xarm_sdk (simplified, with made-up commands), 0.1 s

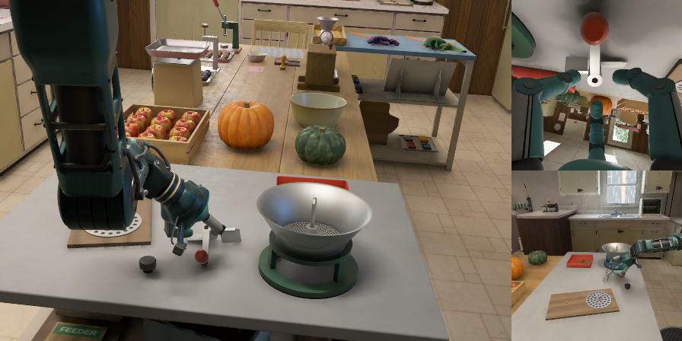R 480 262 877, 63 28 -73, -24 96 17, 47, tips 0 -32 152, 28 16 153, -28 16 153. Base. Camera -171 -489 1430, 67 63 -40, 70 -72 5
arm.set_servo_cartesian([479.8, 262.4, 877.0, 167.2, 41.7, -174.7])
arm.set_gripper_position(272)
arm.move_thumb(0.0, -31.8, 152.3)
arm.move_index(27.5, 15.9, 152.6)
arm.move_middle(-27.9, 16.1, 152.8)
base.move(0.0, 0.0, 0.0)

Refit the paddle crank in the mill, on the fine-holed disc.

arm.set_servo_cartesian([490.2, 266.2, 866.9, 167.2, 41.6, -174.7])
arm.set_gripper_position(213)
arm.move_thumb(0.0, -27.2, 152.3)
arm.move_index(23.1, 13.2, 152.6)
arm.move_middle(-23.6, 13.5, 152.0)
base.move(0.1, 0.0, 0.0)
